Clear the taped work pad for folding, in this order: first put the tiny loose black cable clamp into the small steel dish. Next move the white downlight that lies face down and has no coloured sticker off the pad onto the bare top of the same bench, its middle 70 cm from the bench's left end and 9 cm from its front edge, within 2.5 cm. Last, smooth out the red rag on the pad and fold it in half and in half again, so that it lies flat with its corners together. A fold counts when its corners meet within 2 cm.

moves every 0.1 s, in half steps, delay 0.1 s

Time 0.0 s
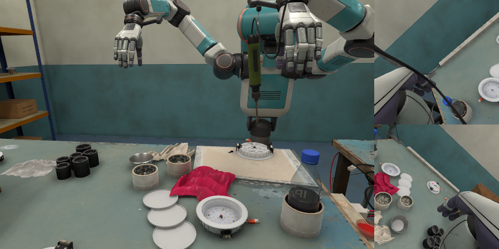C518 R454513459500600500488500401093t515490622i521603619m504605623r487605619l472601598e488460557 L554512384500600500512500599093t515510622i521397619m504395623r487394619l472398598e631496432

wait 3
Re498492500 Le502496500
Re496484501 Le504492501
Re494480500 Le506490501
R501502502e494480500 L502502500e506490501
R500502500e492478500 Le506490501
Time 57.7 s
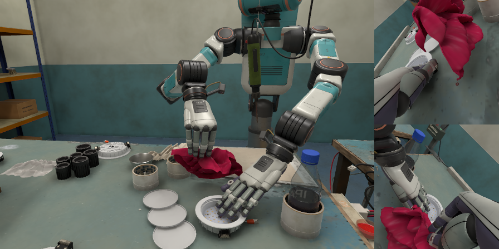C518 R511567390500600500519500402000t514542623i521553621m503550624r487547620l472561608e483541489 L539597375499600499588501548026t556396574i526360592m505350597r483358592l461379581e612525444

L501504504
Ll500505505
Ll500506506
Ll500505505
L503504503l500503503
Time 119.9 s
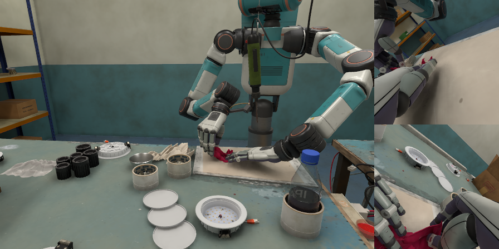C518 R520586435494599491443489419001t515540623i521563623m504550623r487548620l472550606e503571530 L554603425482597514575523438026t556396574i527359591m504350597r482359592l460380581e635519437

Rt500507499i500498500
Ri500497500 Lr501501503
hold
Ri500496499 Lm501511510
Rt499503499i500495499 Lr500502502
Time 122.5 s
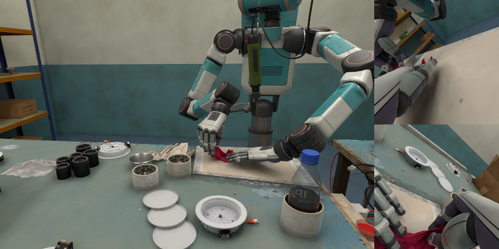C518 R520586435494599491443489419000t516542623i521554621m505550624r487548620l472550606e503571530 L554603425482597515575524438026t556396574i527359591m504350597r482358593l460380581e635519437

R521480516480500514500 Lr501500500
R532478522475502518500 Lm500511511
R537482526472502520500
R542494531472502522500
R545506534472504520500 Lr500501500
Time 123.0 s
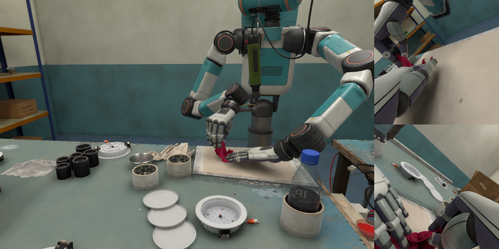C518 R527582440479593471445464424000t516542623i521554621m505550623r487548620l472550606e506573537 L554603425481597515575524438026t556396574i527359591m504350597r483358592l460380581e635519437

R542522531475506516500e527506542
R533534523482506514500e523504531 Lr499503502
R519538513490506508500e520504519
R509532506495506503500e514502510 Lr499503503
R501520502
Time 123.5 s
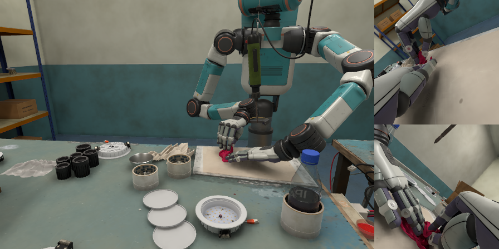C518 R535589446466584457447445435000t516542623i521554621m505550623r487548620l472550606e513574547 L554603425481597515575524438026t556396574i527359591m504350597r482359592l460380581e635519437

Lr500502503
hold
Rt502522490
L504506499m501510511r500502503
R500504500 L505502497
L508494494
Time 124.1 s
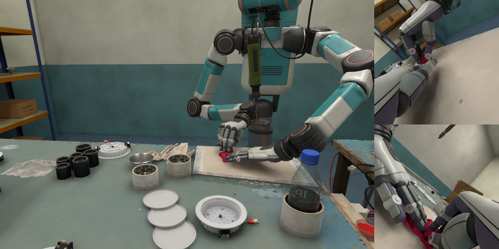C518 R536590446465583457447445436000t516542623i521554621m505550623r487548620l472550606e514574547 L554603425482597515575523438026t556396574i527359591m504351598r482359593l460380581e635519437

L516488485497502495500r500501502
L518482478497504495500m500508507
L508470477499508496500r500498498
L490462481499512498500m499503502
L462470495498516500500m499495496r500498497
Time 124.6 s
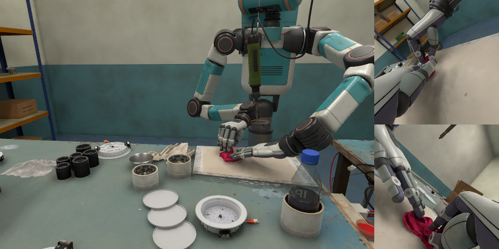C518 R536590446465583457447445436000t516543623i521554621m505550623r487548620l472550606e514574547 L557597421484598514572521434021t556396574i527359591m505360607r482360594l460380581e635516436

L446484503500520500500m500491492r500499499
L455506507m500492492
L476524506m500496496
R500504500 L493534504m500497497
L500536502
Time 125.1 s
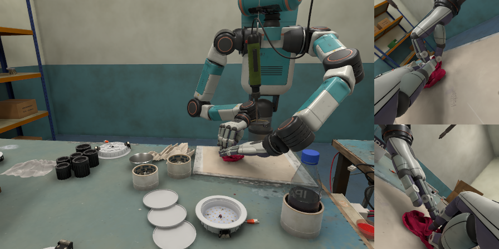C518 R536590446465584457447445436000t516543623i521554621m505550624r487548620l472550606e514574547 L547598422486598516565521427026t556396574i527359591m505351598r482358593l460380581e621518439

L502532500m500498498e489532512
L502526500e493528513
L502516500i501500500e496516507
Le498506501
L502504500497502497500m500502503
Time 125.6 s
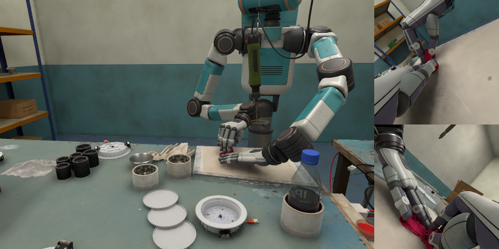C518 R536590446465584457447445436000t516543623i521555621m505550624r487548620l472550606e514574547 L547604422485597517565522428028t556396574i526357589m504347594r482358593l460380581e618525442

Li501502502m500503503
Li502502503m501504504
Rt502521490 Li502503503m501505505r500502502
R500500500502500499500t501514493i499494498m500497498r500504500l499504501 Li502505505m501506506
R500496502505500497500t500499497i500503500m499506499r500507500l499511502 Li502505506m501506507r500501501
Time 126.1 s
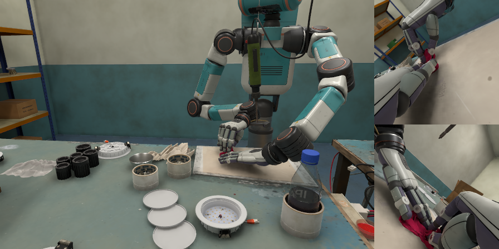C518 R536590446465584457447445435000t516543623i521554621m505550623r487548620l472550606e514574547 L547604422485598517565522427028t556396574i526357589m504348594r482359593l460380581e618525442

R501492502505500495500t499490499i500509502m500511500r500514500l500513502 L502506499i502504504m501506507r500500499
R501488502507500496500t499488499i500510502m500512500r500511500l501512501 Li502504505m501507508
R501484502507500496500t499489501m500510500 L502506499i502505506
R502480500508498494500t500495501i500502501m500505500r500505500l501504500 Lm501507509
R498472500508494494500t500499500l500502500 Li501505506m501507509r500500501
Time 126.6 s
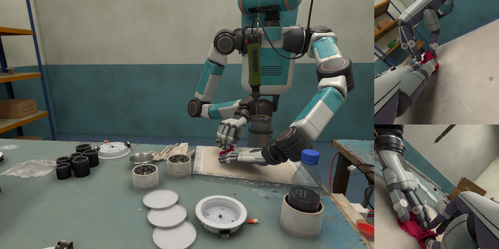C518 R536587447469587463445452432018t515531622i521565623m504563623r487562620l472565608e515575546 L547604422485597517565522427027t556396574i527359591m504349595r482359592l460380581e618525442

R494466499508486494500 Li501505506
R486470497508478494500 Lr500499500
R480476497507472496500 Li500505506
R475484500507468498500 Lm501507508
R475490502504466499500e404444511 Li500505506
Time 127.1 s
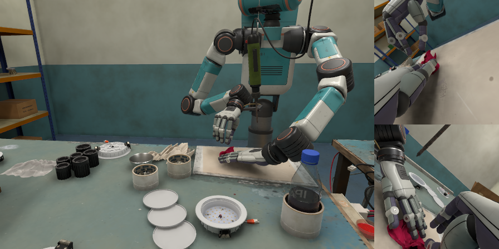C518 R533580446481592465457460419018t515531622i521564623m504564623r487565620l472567608e506571545 L547603422485597517565523427026t556396574i527360592m504350596r482358592l460380581e618525442

R473494501504464499500 Lm501508508r500500499
R473496501505466497500
R473494500507466498500 Lm501508508
R473494500508466500500 Li500505506
R474494498508466500500 Lm501507508
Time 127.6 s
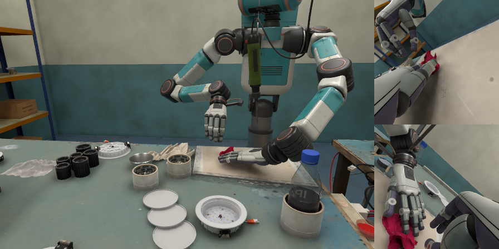C518 R527579447494594465486465407018t515531622i521564623m504564623r487565620l472567608e480552548 L547603422485597517565523427026t556396574i527360592m504350597r482358592l460380581e618525442

R474494498510468500500
R474494498510468500500 Lm501507509
R474494498511468499500
R476494498511470499500 Li500505505
R478494497510474500500
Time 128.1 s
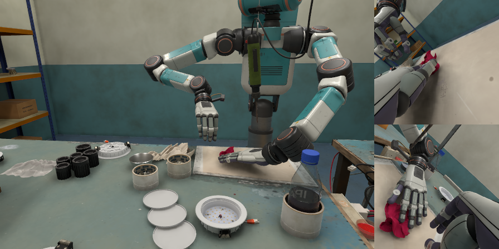C518 R520577446503597474515474405018t515531622i521564623m504564623r487565620l472567608e462523543 L547603422484597517565523428026t556396574i527360593m504350597r482358592l460380581e618525442

R484496498508478502500
R486496499504484501500 Li499504504m501507507
R492496500502492499500 Lm501507507
Lm501507507
R500500500 Lm501507506
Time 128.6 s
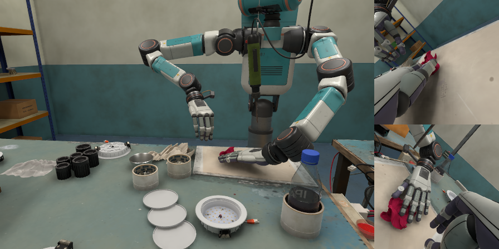C518 R516576446507598480529479407018t515531622i521564623m504564623r487565620l472567608e457505538 L547603422484597517565523427025t556396574i527361593m504350597r482358592l460380581e618525442

hold
hold
Rt504502501i500505500m500501500
Rt527514498i501524500m500512503r500505501l500501500 Lm501508508
Rt545531487i504554489m499541501r499524501l496512499 Li500504505m501508509
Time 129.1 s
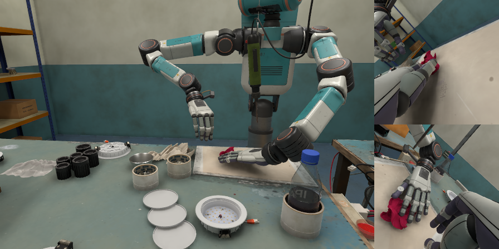C518 R516576446507598480529479407019t517532622i521567623m504565623r487565620l472567608e457505538 L547603422485597517565523427026t556396574i527360592m504350596r482358592l460380581e618525442

Rt545547470i505565473m500569486r497548494l491533491
Rt522554459i504551469m500567474r496561481l488545480
Rt497546462i502525479m501545472r497550474l491537478 Lm501508509
Rt486528478i501509490r498528479l497520483
Rt489511492r499511489
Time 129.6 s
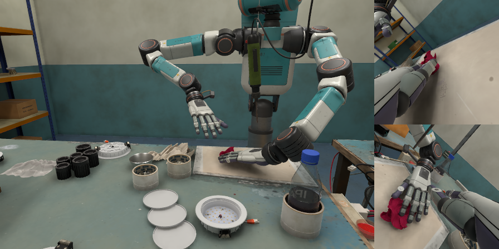C518 R516576446507598480529479407030t564597578i526639594m504646601r483634601l460614589e457505538 L547603422485597517565523427026t556396574i527360592m504350596r482358592l460380581e618525442

Rt495504498i500501498r500505495
R506506508t498501500i500501499r500503497l500502497
R517518523498498500500t499500501l500502497
R530530538496498499500t500500501l500502497
R541540551496500499500 Lm502508509
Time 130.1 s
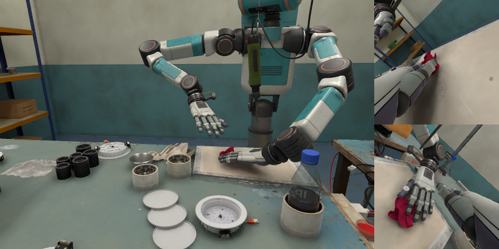C518 R519579450507597479530478407026t555604574i527641591m504650597r483642593l460619582e457506539 L547603422484597517565523427026t556396574i527360592m504350597r482358592l460380581e618525442

R546544557496500499500
R545546559494500499500t499500500
R544544556494500499500
R539540549e531554551
R536532536498500500500e528544536
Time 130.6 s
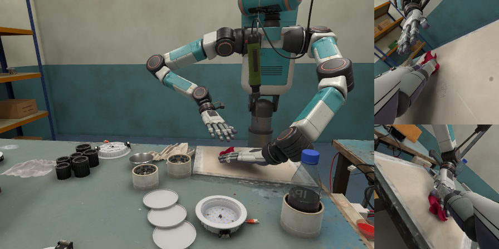C518 R531591465508596474529473408026t555604575i527641591m504650597r483642593l460620581e463522552 L547603422484597517565523427026t556396574i527360592m505350597r482358592l460380581e618525442

R531524524
R521520514 Lm501508509
R511522505
R502526500
R498524500
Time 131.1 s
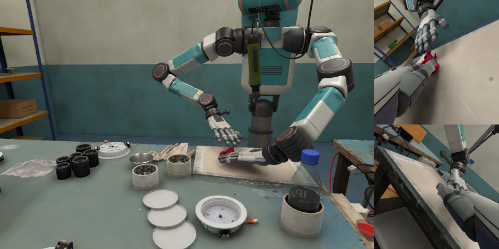C518 R537598469508596474529472409026t555604575i527641591m504650597r483642593l460620581e469532559 L547603422484597517565523427026t556396574i527360592m505350597r482358592l460380581e618525442

R497520497
R494516490
R493514488 Li499503504m501509509
R494512490
R496514493
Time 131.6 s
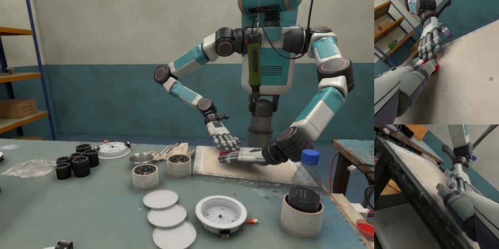C518 R536603468508596474529472409027t555604575i527641591m505650597r483642592l460620581e471535559 L547603422484597517565523427026t556396574i527360592m504350597r482358592l460380581e618525442

R497516495 Li500503503
R498514500m499500501 Li500502502
hold
R500506500m499497504 Li500502502
Rr499498502 Li500502501
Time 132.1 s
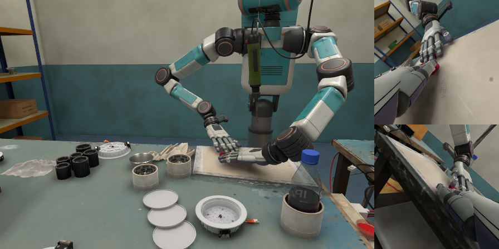C518 R535606467508596472530471409028t555604575i527641591m505653594r483643591l460620581e473537559 L547603422484597517565523427026t556396574i526360593m504350597r482358592l460380581e618525442

Rm499496505r499498503 Li500503502
Rm499495506 Li500503503
Rr500497503
R498496501m499494507 Li500504504
R498482501r500497503 Li500503504
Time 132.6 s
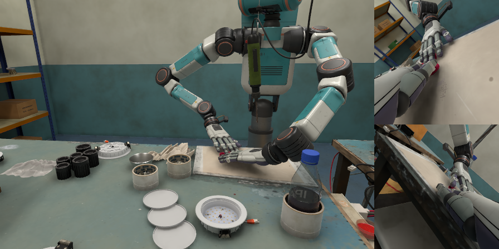C518 R535605467508596472530471409027t555604575i527641591m505651595r482642592l460620581e473538560 L547603422484597517565523427026t556396574i527360592m504350597r482358592l460380581e618525442

R494470509 Lm502509509
R488464522r500501500
R483470537m499501499r500502498
R478486548m500503497
R477496550m501503497
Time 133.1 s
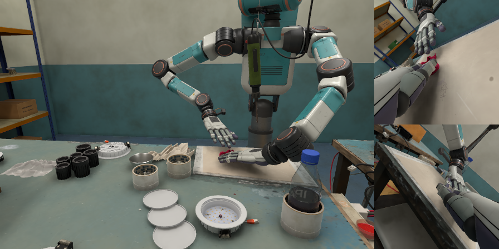C518 R531598474508596474529472409026t555604575i527641591m504648599r482642593l460620581e468526564 L547603422484597517565523427026t556396574i527360592m504350597r482358592l460380581e618525442

R481498543m501502498r500501499e504464540
R487498528r500499500e504476526
R493500513m500501499e503490511
Re501498502
Lm502509510
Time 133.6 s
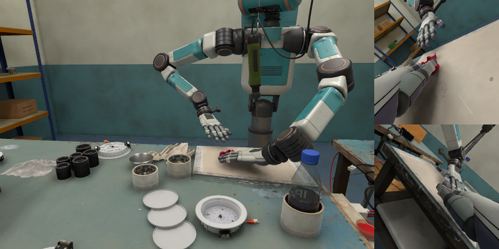C518 R528598481508596474529472409027t555604575i527641591m504650597r482641593l460620581e469520570 L547603422485597517565523427026t556396574i527360592m504350597r482358592l460380581e618525442

Rr500500501
R509504496
R523514491m500499500r500501500
R529522484
R528524478 Lm501509510
R520520476
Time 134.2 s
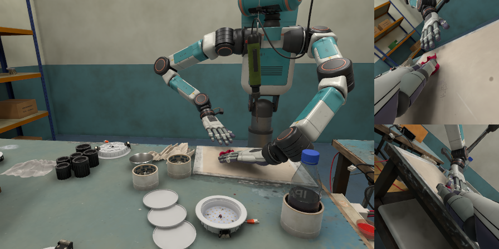C518 R532601479508596474529472408026t555604575i527641591m504649597r482642593l460620581e471526568 L547603422484597517565523427026t556396574i527360592m505350597r482358592l460380581e618525442

R512510476m500500501
R504502476
R499496479m500501500
R497492481
R499492481 Lm501509509
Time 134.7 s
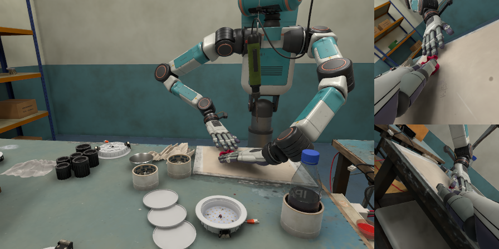C518 R535603473508596474529472408027t555604575i527641591m505650597r482642592l460620581e471533563 L547603422484597517565523427026t556396574i527360592m504350597r482358592l460380581e618525442

R498496483
R497504489 Li500502503
R498512493
R501516496
R500514498
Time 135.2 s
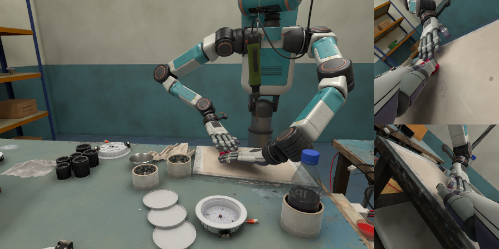C518 R535604469508596474530472409027t555604575i527641591m505650596r482642592l460620581e471534560 L547603422484597517565523427026t556396574i527360592m504350597r482358592l460380581e618525442

Rm500499501 Li500502502
hold
hold
Rm500497503
Rm500496504r500499500 Li500503503
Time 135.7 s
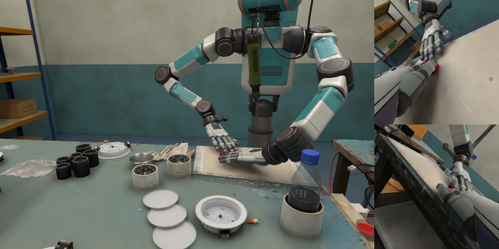C518 R535605469508596473529472409028t555604575i527641591m505652594r482642592l460620581e472536560 L547603422484597517565523427026t556396574i527360592m504350597r482358592l460380581e618525442

Lm502510510
Rm499496505
hold
Rm499496505r500500501
Rm500495506r500499501
Rr500500501 L504504499i500502503
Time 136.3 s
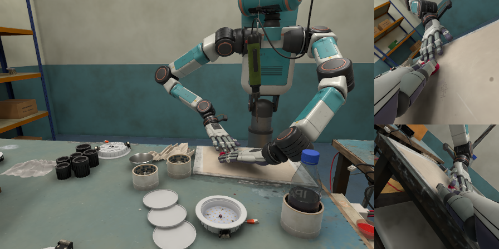C518 R535605468508596473529471409027t555604575i527641591m504651595r482641592l460620581e472536560 L547603422484597517565523427026t556396574i527360592m504350597r482358592l460380581e618525442

Rm500495506 L504496499
Rm499495506 L503488497
Rm499494507 L502480499497500497500m502507508e516490492
Rr500500499 L509472496497498497500i500499499e532484487
Rm499494507r500501499 L523466491495492495500i500498498m501501501
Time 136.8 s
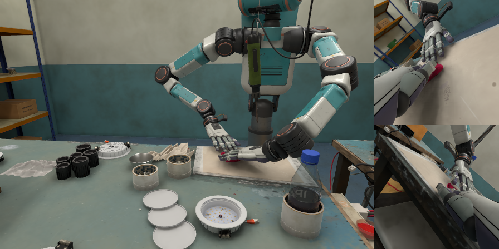C518 R535605468509596472530471409027t555604575i527641591m505651596r482642593l460620581e472536561 L547601422486598516565522427021t556396574i527362595m505357604r482358592l460380581e621523440

Rr501500500 L542468488495486495500i500498498m500499499
Rr500499501 L569478486497478497500m499495495
Rm499494507r500499501 L586486486498470500500i500499499m498493492
L590490485498468500500i500499499m499494493
L581492487500472498500
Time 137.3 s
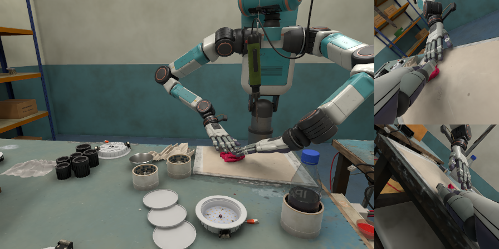C518 R535605468509596472530471409027t555604575i527641591m504650596r482641593l460620581e472536561 L564594418486599510579517441025t556396574i527360592m505353600r482358592l460380581e650513436

Rm500494507 L568492490500476498500
L555496493500482500500
Rm500493508 L543496494500486500500
L526498496
L511498499500498500500
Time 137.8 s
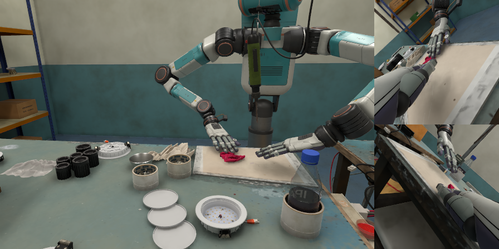C518 R535605468509596472530471409027t555604575i527641591m504650596r482641593l460620581e472536561 L579592416486599507589516457026t556396574i527359592m505351597r482358592l460380581e664510438

hold
hold
L498500500
R499502504
R499496504
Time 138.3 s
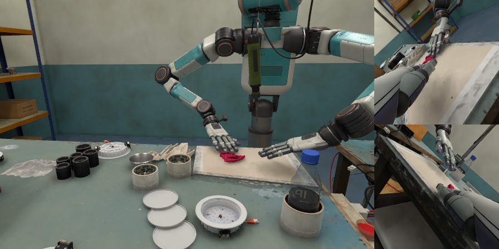C518 R535605468509596472529471409027t555604575i527641591m504650597r482641593l460620581e472536561 L581592416486599507589516457026t556396574i527359592m505351597r482358592l460380581e665510439

R500488502
R500480502
R496474507m499496503e479470486
R490468516504500501500m500502497e473454491
R480464530506500501500m500505494e472436497
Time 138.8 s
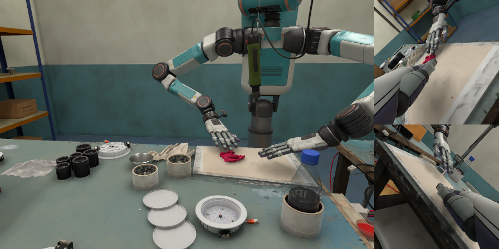C518 R534600470508596474529472408023t555604575i527641591m504643604r482641593l460620581e469532559 L581592416486599507589516457026t556396574i527359592m505351597r482358592l460380581e665510439

R472468545508500502500e468416498
R469474548508500502500m500503497e470410495
R473482543506500501500m500502498e498444534
R478488532503500503500e523484565
Re520502544
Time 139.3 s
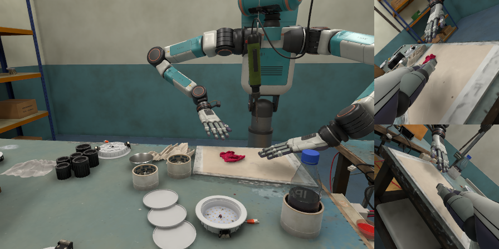C518 R527593481507598480530478407026t555604575i527641591m504649597r482641593l460620581e463513562 L581592415486599507589516457026t556396574i527359592m505351597r482358592l460380581e665510439

R497498503
hold
hold
hold
R483498502502500500500e531518549
